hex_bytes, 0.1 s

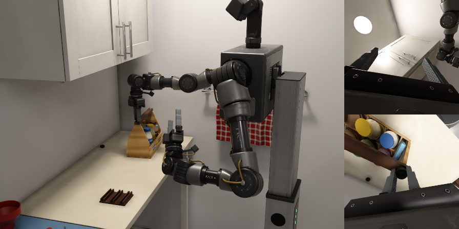R -196 594 1982, 1 100 0, 50 -1 -86, 24. L 3 445 1490, 2 -77 64, -27 62 74, 110. Base. Camera 824, 0 28 96, 100 1 0

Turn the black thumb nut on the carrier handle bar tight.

8018008008027F1AA4FEE800800800800800800000800800800
